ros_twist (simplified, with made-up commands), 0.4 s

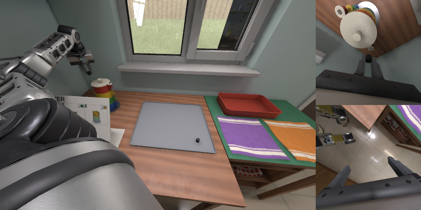R 330 -240 1075, 0 0 -100, 100 0 0, 110. L 239 789 1067, 12 35 -93, -95 31 0, 17. Base. Head 45 40. Camera 100 60 1320, 54 54 -64, 71 -71 0

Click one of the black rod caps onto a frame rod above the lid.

right_twist: {linear: {x: 0.000, y: 0.000, z: 0.000}, angular: {x: 0.00, y: 0.00, z: 0.00}}
right_gripper: {position: 0.110}
left_twist: {linear: {x: -0.006, y: 0.016, z: -0.010}, angular: {x: 0.00, y: 0.00, z: 0.00}}
left_gripper: {position: 0.000}
cmd_vel: {linear: {x: 0.000, y: 0.000}, angular: {z: 0.000}}
head: {pan: 0.00, tilt: 0.00}
